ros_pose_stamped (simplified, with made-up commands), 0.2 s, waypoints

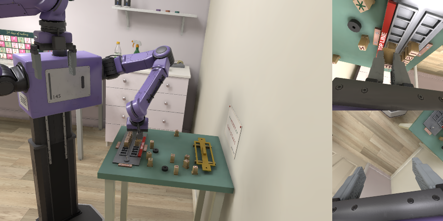R 391 -164 452, 0 0 -100, 0 100 0, 94. L 348 227 87, -31 37 -88, -70 -72 -5, 18. Base. Camera 1153 -476 666, -63 68 -38, 71 70 10
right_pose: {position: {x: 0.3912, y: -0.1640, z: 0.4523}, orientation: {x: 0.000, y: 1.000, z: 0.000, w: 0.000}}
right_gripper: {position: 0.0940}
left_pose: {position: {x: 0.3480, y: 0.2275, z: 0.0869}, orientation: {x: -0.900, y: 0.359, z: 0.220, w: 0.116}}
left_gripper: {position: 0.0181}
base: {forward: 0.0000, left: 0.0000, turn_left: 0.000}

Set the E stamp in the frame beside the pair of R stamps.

right_pose: {position: {x: 0.3915, y: -0.1634, z: 0.4523}, orientation: {x: 0.000, y: 1.000, z: 0.000, w: 0.000}}
left_pose: {position: {x: 0.3387, y: 0.2246, z: 0.0844}, orientation: {x: -0.881, y: 0.395, z: 0.239, w: 0.107}}
left_gripper: {position: 0.0001}
